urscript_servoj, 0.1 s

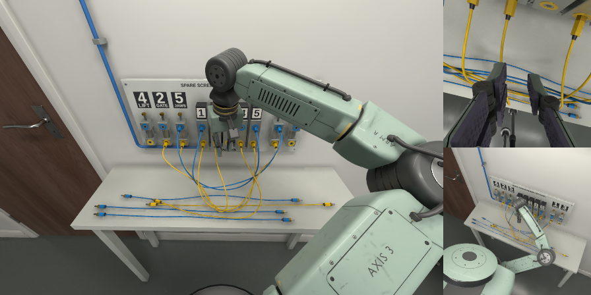R joints 64 111 -65 113 110 -96 41, 664 -7 234, 20 2 -98, 25 -97 3, 23. Torso joints 597. Base. Head 0 38. Camera 242 0 560, 79 0 -61, 0 -100 0
servoj([1.1196, 1.9320, -1.1382, 1.9698, 1.9262, -1.6712, 0.7073])
rq_move(205)
set_torso([0.597])
set_base([0.000, 0.000, 0.0000])
set_head([-0.0001, 0.6614])

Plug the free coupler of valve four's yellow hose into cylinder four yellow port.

servoj([1.0140, 1.9498, -1.1203, 2.0284, 1.9857, -1.6770, 0.6832])
set_torso([0.599])
set_base([0.000, 0.000, -0.0003])
